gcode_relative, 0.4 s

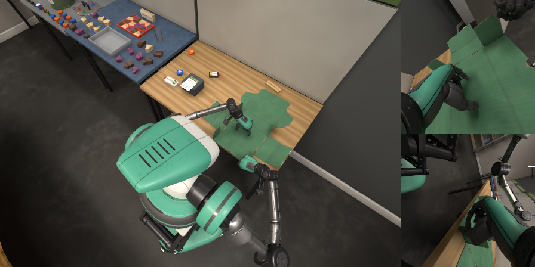R 376 -148 35, 45 21 -86, -34 94 6, 0, tips 17 40 106, 20 51 108, 6 44 69, -10 41 61, -21 40 55. L 543 -17 18, 1 -1 -100, -18 98 -1, 42, tips 15 -8 125, 15 -85 127, 6 -44 67, -10 -40 59, -21 -39 54. Base. Camera -65 -254 1124, 34 34 -88, 65 -76 -4

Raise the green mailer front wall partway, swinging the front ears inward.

T1 G91 G1 X19.5 Y-0.3 Z7.2 A-0.2 B1.1 C-1.5 S0.0
T2 G91 G1 X0.2 Y-0.2 Z-2.4 A0.0 B0.0 C0.0 S53.2
T2 M100 (thumb) 0.0 4.9 -0.6
T2 M100 (index) 0.1 -5.5 -0.8
T2 M100 (middle) 0.0 0.0 3.5
T2 M100 (ring) 0.2 -0.9 2.4
T2 M100 (little) -0.6 0.1 2.5
